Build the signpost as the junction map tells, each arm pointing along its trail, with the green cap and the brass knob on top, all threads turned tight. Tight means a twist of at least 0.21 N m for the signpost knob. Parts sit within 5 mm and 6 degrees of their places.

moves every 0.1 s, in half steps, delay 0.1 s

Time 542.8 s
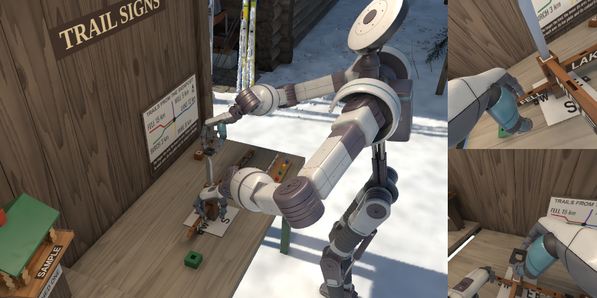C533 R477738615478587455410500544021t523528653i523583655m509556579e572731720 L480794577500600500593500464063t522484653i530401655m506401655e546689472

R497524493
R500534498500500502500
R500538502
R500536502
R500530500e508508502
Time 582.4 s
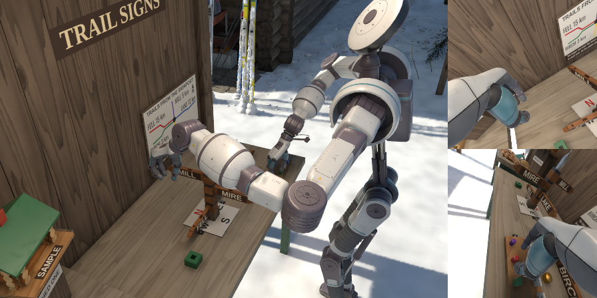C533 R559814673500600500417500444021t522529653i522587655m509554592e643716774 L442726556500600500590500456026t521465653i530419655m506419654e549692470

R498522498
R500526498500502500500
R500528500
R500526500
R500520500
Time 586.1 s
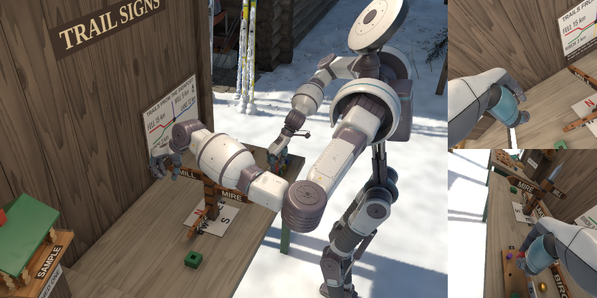C533 R554795659500600500413500451002t522541652i524573654m509554580e632718771 L442726556500600500590500456026t521465653i530419655m506419654e549692470

R457430416502508500500e396514460
R454434414500508500500e388510452
R450440413500510500500e386508443
R446446412500510500500e388510435
R442448413502508502500e389506430
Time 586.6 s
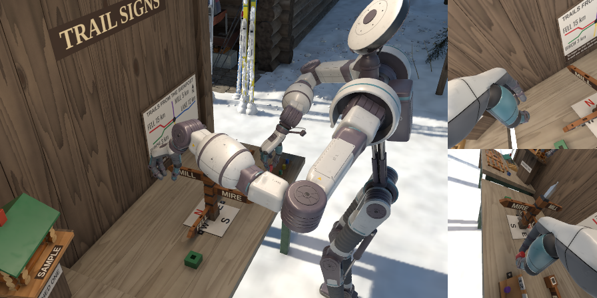C533 R544781639501600500409501458003t522541652i524573654m509556579e604721758 L442727557500600500590499456026t521465653i530419655m506419654e549692470

R438452414500508502500e394504425
R433456415500510500500e399500420
R428458418500510500500e404494417
R426464418500508502500e413492415
R424470419500508502500e421494414
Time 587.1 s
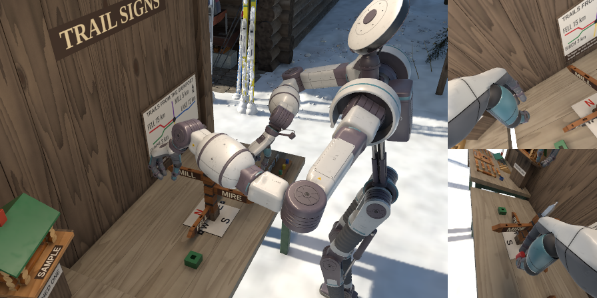C533 R525768615501600500406501466003t522541652i524573654m509556579e579720737 L442727556500600499590499456026t521465653i530419655m506419654e549692470

R419470422500510502500e425490413
R414476425500510502500e434490413
R412482429500510502500e440492412
R407488432500508502500e448490414
R406494436500508502500e454492414
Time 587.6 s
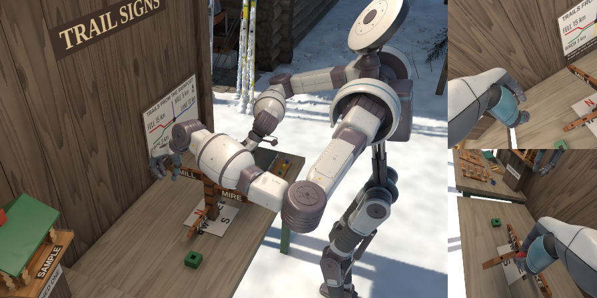C533 R503763596501600500404501474003t522541652i524573654m509556579e562717714 L442727556500600500590500456026t521465653i530419655m506419654e549692470

R403504439500508502500e460494415
R400512442500510502500e464498414
R399526448500510502500e470502415
R400536453499510504500e476506417
R405552460499510504500e483512420
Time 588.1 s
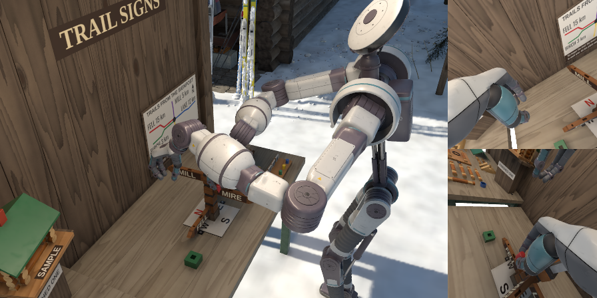C533 R481766582502600500402502481003t522541652i524573654m509556579e553716691 L442727556500600500590500456026t521465653i530419655m506419654e549692470

R411566467499508504500e491520424
R423582476499508504500e498528430
R436594483499510504500e504534435
R455598492499510504500e510538447
R472590498499508504500e513538462
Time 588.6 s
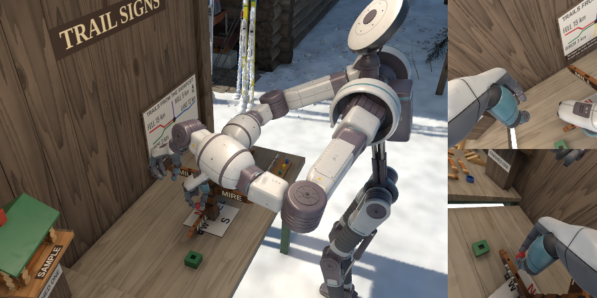C533 R461784574501600500401501489003t522541652i524573654m509556579e552722672 L442727556500600500590500456026t521465653i530419655m506419654e549692470

R485572501e512532476
R496554501500504502500e509524486
R499530504
R500514502
hold
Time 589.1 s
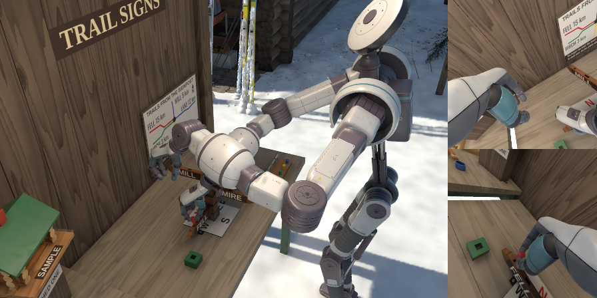C533 R458798574500600500400500493003t522541652i524573654m509556579e554727668 L442727556500600500590500456026t521465653i530419655m506419654e549692470

R500502500
hold
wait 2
R502500502
hold
hold
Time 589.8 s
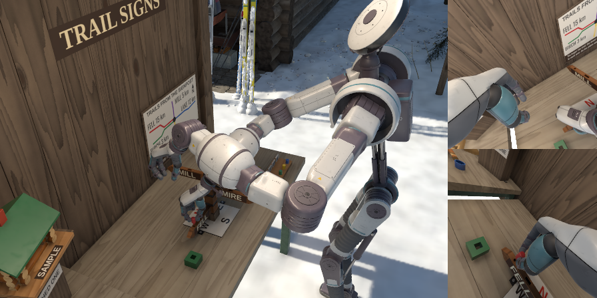C533 R458798574500600500400500493003t522541652i524573654m509556579e554727668 L442727557500600500590500456026t521465653i530419655m506419654e549692470

hold
R500502498
R500504498502500502500
R502508498
R502508498502500502500t503512497
R502508498502500502500
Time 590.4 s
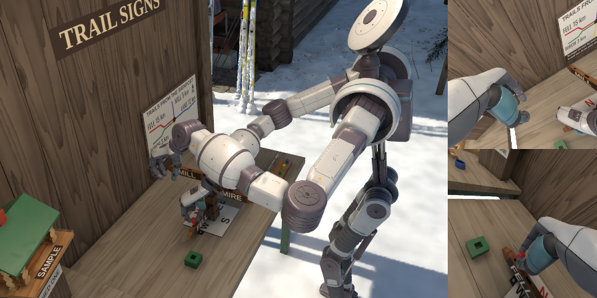C533 R459800574499600501400499493003t522541652i524573654m509556579e554728668 L442727556500600500590500456026t521465653i530419655m506419654e549692470

R500508500
R498508502
R495510503
R495510503
R498510502
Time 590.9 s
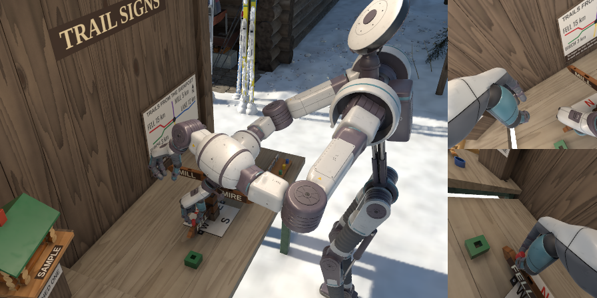C533 R458802574498600501400498493003t522540653i524573654m509556579e555729667 L442727556500600500590500456026t521465653i530419655m506419654e549692470

R500510500
R502512500
R502512500
R500512500
R500510500
